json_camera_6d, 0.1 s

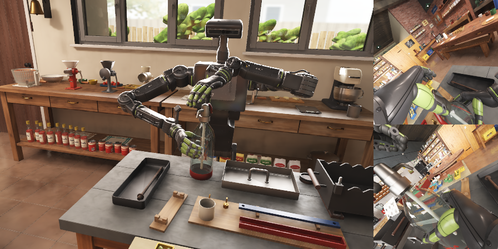R 66 85 1003, 91 33 -25, -34 27 -90, 89, tips 16 -9 124, 21 96 125, 4 95 126, -12 96 122, -27 93 108. L 48 -71 953, -30 95 8, 69 16 71, 89, tips 17 4 125, 21 -100 125, 4 -99 125, -13 -100 122, -27 -97 106. Base. Camera 540, 4 -95 -32
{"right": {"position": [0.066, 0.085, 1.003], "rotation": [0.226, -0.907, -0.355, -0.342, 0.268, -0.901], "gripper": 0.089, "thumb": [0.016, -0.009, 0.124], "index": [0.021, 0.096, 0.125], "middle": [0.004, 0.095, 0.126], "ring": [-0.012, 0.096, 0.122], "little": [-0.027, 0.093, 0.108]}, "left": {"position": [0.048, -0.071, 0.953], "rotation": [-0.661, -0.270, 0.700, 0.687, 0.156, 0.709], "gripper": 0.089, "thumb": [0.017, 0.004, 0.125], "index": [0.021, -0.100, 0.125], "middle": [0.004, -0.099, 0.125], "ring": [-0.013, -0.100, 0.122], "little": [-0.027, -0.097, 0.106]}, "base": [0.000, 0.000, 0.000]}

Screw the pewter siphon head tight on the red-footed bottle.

{"right": {"position": [0.065, 0.085, 1.003], "rotation": [0.222, -0.907, -0.357, -0.341, 0.271, -0.900], "gripper": 0.074, "thumb": [0.013, 0.038, 0.125], "index": [0.021, 0.070, 0.126], "middle": [0.005, 0.079, 0.124], "ring": [-0.012, 0.086, 0.122], "little": [-0.028, 0.091, 0.108]}, "left": {"position": [0.067, -0.063, 0.930], "rotation": [-0.647, -0.274, 0.711, 0.699, 0.160, 0.697], "gripper": 0.090, "thumb": [0.016, 0.006, 0.124], "index": [0.021, -0.100, 0.125], "middle": [0.004, -0.100, 0.125], "ring": [-0.013, -0.100, 0.122], "little": [-0.028, -0.099, 0.105]}, "base": [0.000, 0.000, 0.000]}
